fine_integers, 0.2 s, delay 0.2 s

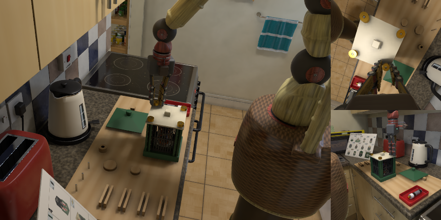R 525 110 1111, 1 0 -100, 75 66 1, 22. Camera 115 1074 1738, 30 -79 -54, -90 -42 11
52548,10960,111114,12870,28538,31,2203

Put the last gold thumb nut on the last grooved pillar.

52536,10939,111051,24302,19818,143,1201
